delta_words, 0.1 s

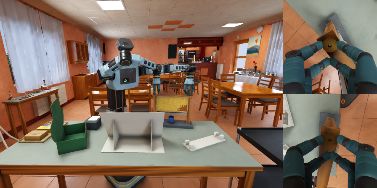R 130 287 1201, 0 100 0, 3 0 100, 20, tips 18 -18 130, 19 19 131, -19 5 127, -19 -5 127. L 405 287 1157, -1 100 1, -68 0 -73, 20, tips 19 18 130, 19 -19 131, -19 -4 126, -19 6 126. Base. Camera 590, 0 24 97, 100 2 0

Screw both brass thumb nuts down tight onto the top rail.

R near 2 cw 3 close 15t501524489i498463478m500477485r500523485 L right 2 up 1 away 2 cw 12 close 15t499475489i501537479m500521486r500479486 B500500500
